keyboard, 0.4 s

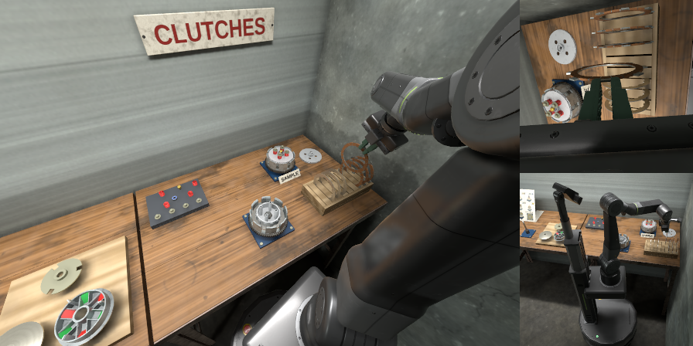R 341 384 498, -4 91 41, 44 39 -81, 11. Base. Head 50 45. Camera 1476, 0 71 71, 100 0 0

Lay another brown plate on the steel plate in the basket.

> a50 r31 s32 k4 e3 j14 x10
